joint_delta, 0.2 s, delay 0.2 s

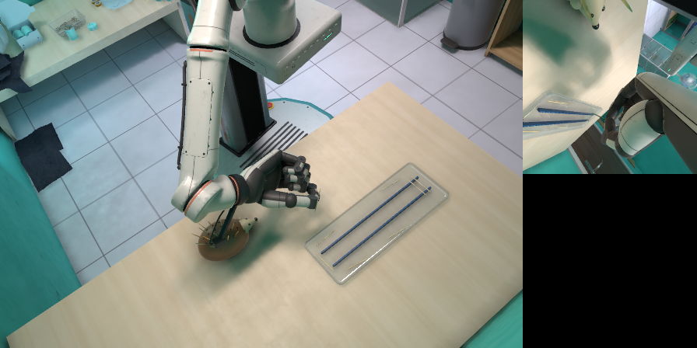R joints 60 54 77 2 120 69, 519 -344 107, 81 54 -23, -58 66 -49, 0, tips 25 59 155, 27 74 157, 9 62 99, -14 58 88, -31 57 79. Torso joints 520. Base. Camera 821 -728 954, -44 34 -83, 73 68 -11

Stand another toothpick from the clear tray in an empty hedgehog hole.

R566474608649435508501t501505498i501496498m500500500r500500501l500500500 B500500500
